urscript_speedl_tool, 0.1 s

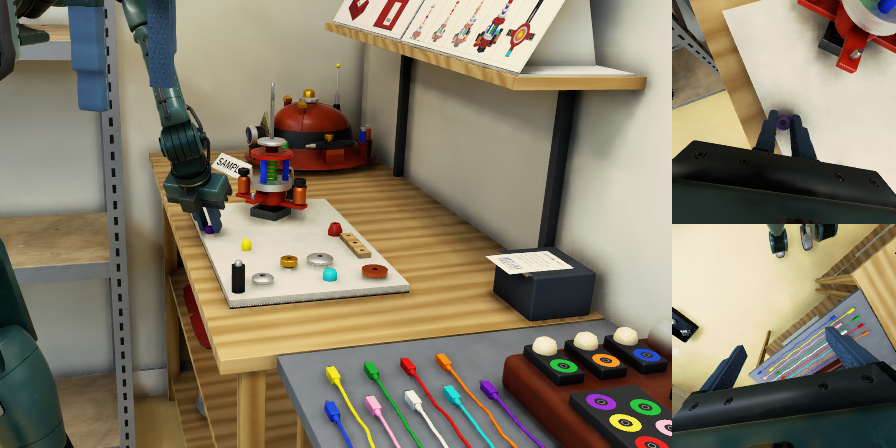R -159 97 614, 0 100 0, 20 0 98, 110. L -219 480 1384, 15 87 48, 96 0 -29, 19. Base. Camera 1273, 1 32 95, 100 -4 0

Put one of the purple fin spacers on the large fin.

speedl(in_tool([0.000, 0.000, 0.000, 0.00, 0.00, 0.00]), a=5) # right
rq_move(0) # right
speedl(in_tool([0.010, 0.000, -0.017, 0.00, 0.00, 0.00]), a=5) # left
rq_move(229) # left
set_base([0.000, 0.000, 0.00])
